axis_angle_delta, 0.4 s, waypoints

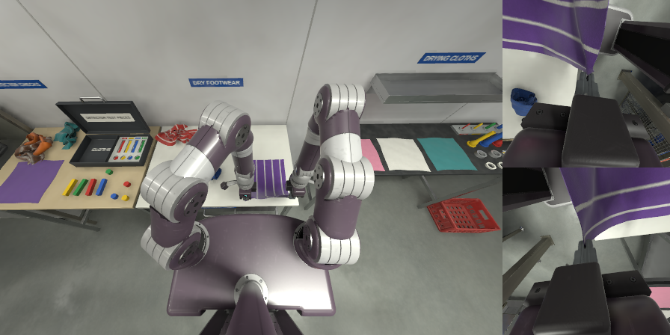R 287 -195 1008, -12 0 -99, 99 0 -12, 2. L 282 24 1006, -12 1 -99, -99 0 12, 2. Base. Head 0 60. Camera 9 -1 1763, 50 0 -87, 0 -100 0

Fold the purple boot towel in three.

right position: -1.0 0.0 -0.6; rotation: -0.11 0.99 0.05 0.9; gripper: 0.0
left position: -0.9 0.0 -0.5; rotation: -0.04 1.00 -0.03 1.1; gripper: 0.3
base: 0.0 0.0 0.0
